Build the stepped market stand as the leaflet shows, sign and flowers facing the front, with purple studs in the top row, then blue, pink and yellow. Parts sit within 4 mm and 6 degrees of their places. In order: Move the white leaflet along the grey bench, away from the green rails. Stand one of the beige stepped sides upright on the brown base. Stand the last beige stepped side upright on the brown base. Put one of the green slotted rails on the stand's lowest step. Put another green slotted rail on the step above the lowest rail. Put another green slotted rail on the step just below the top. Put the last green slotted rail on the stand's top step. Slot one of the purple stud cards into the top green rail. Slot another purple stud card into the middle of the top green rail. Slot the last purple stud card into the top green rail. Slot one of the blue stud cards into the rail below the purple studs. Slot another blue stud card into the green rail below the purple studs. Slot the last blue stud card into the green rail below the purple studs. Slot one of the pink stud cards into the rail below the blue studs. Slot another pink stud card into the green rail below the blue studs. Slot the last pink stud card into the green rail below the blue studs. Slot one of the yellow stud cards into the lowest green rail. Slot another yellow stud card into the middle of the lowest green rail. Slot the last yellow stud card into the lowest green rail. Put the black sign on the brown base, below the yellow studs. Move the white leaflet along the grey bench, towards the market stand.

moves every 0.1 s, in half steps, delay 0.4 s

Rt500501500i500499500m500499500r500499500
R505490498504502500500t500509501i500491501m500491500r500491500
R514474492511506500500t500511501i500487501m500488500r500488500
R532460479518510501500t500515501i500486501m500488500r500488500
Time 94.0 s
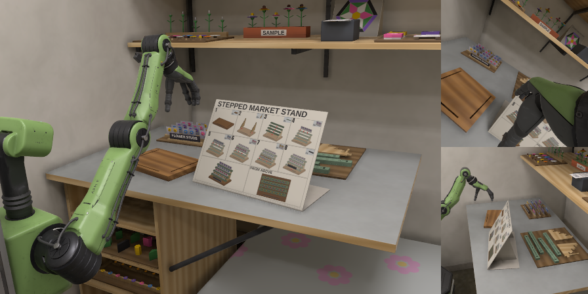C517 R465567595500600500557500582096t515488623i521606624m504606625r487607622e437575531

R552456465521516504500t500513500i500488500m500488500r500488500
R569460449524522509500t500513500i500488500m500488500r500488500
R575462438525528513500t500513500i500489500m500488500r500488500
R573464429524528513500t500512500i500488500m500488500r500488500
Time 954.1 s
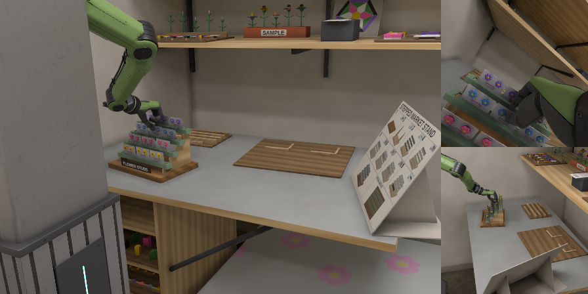C517 R436595642526591533556458571000t520534625i521557625m506534578r490533567e444513564

R480480480506500499500
R463500469501502506500
R453520460494500509500
R465524468491496504500
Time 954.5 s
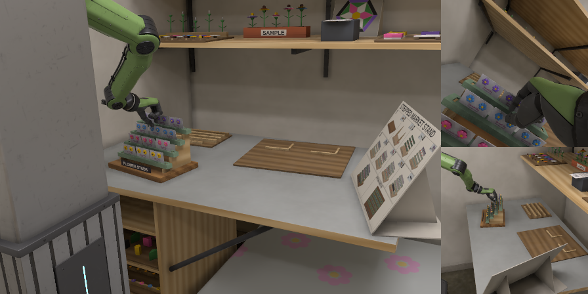C517 R436591641527589536555455570000t520534625i521557625m506534578r490533567e445509565

R486518482489494496500
R508506498494494493500
R520494508498494492500
R516492509501496494500
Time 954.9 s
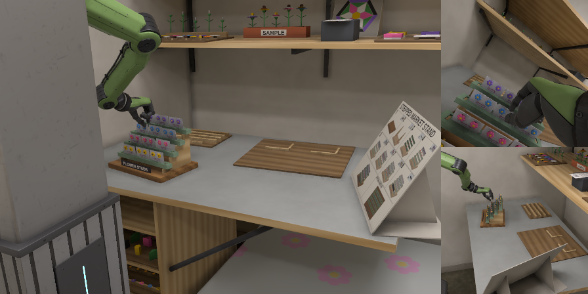C517 R428590635524590536556456570000t520534625i521557625m506534578r490533567e446509565

hold
hold
hold
R500496498
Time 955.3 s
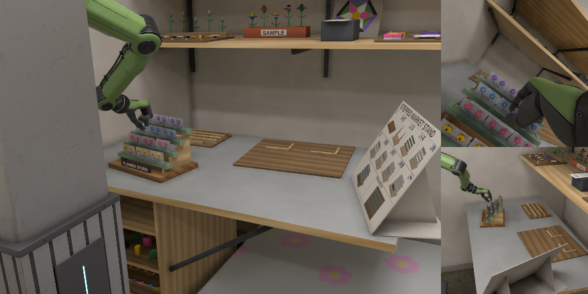C517 R429592633527591533551458575000t520534625i521557625m506534578r490533567e446509564

R500484500e500484500
R500472500e500472500
R500468500e500470500
R500478498e500480500
hold
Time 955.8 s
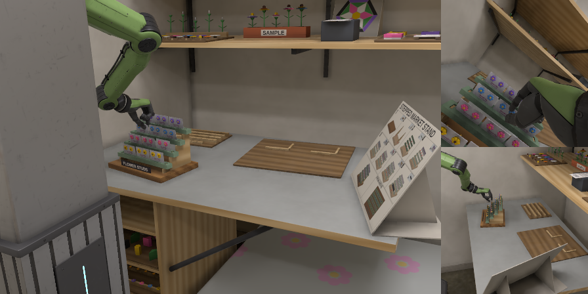C517 R430591634527590534551457575000t520534625i521557625m506534578r490533567e446508565

hold
hold
hold
hold
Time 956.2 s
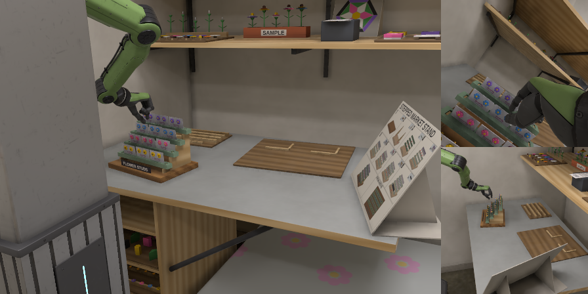C517 R430585634527590534551457575000t520534625i521557625m506534578r490533567e446503565

R504512489497502505500
R512526477495502507500
R531530469498504509500
R549524468500506510500
